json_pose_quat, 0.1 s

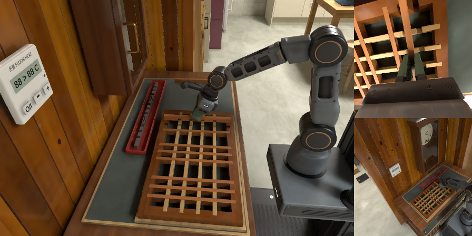R 493 -77 864, 42 -1 -91, 0 -100 1, 11. Camera 455 761 1488, 11 -79 -61, -99 -12 -3
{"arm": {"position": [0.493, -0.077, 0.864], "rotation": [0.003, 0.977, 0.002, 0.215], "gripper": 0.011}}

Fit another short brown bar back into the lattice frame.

{"arm": {"position": [0.494, -0.065, 0.856], "rotation": [0.001, 0.977, 0.002, 0.215], "gripper": 0.000}}
